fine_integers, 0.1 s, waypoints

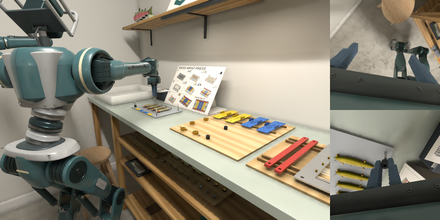R 638 -233 79, 0 0 -100, 99 -12 0, 14. L 365 370 235, 0 0 -100, 0 -100 0, 110. Base. Camera -576 -693 327, 92 29 -28, 29 -96 -3
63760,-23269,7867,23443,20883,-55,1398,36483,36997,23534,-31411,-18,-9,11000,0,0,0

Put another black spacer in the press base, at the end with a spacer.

64032,-23076,7327,23387,20905,-2,847,36467,36966,23552,-31416,-19,-7,11000,-15,-14,-6
